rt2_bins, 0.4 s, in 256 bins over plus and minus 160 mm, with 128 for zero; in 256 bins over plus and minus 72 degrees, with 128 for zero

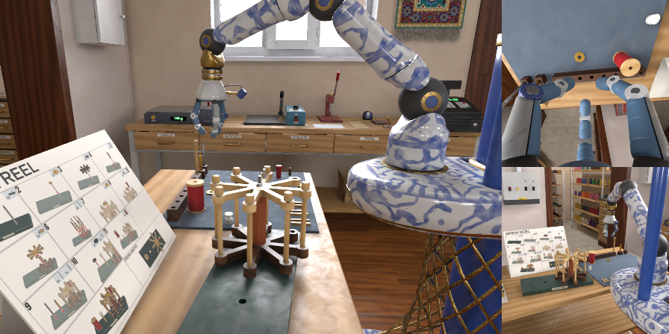R 614 -116 216, 5 0 -100, 58 81 2, 35, tips 0 -26 147, 22 13 147, -22 13 146. Base. Camera 419 904 405, 7 -96 -28, -100 -7 0

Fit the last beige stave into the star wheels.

0 168 68 117 128 127 111 192 128 128 128 128 128 128 128 128 128 128 128 128
